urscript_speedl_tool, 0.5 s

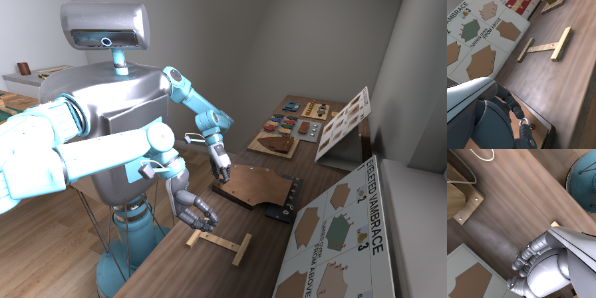R -23 408 391, 85 34 -40, -31 94 14, 12, tips 15 34 124, 21 60 125, 4 61 125. L -6 527 702, 0 100 0, -58 0 81, 5, tips 18 -32 107, 19 -59 108, 7 -45 65. Base. Camera 569, 1 49 87, 100 -1 0

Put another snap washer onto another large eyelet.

speedl(in_tool([0.000, 0.000, 0.000, 0.00, 0.00, 0.00]), a=5) # right
rq_move(224) # right
set_thumb([0.000, 0.000, 0.000]) # right
set_index([0.000, 0.000, 0.000]) # right
set_middle([0.000, 0.000, 0.000]) # right
speedl(in_tool([0.000, 0.000, 0.026, 0.00, 0.00, 0.00]), a=5) # left
rq_move(255) # left
set_thumb([0.000, 0.000, 0.000]) # left
set_index([0.000, 0.000, 0.000]) # left
set_middle([0.000, 0.000, 0.000]) # left
set_base([0.000, 0.000, 0.000])
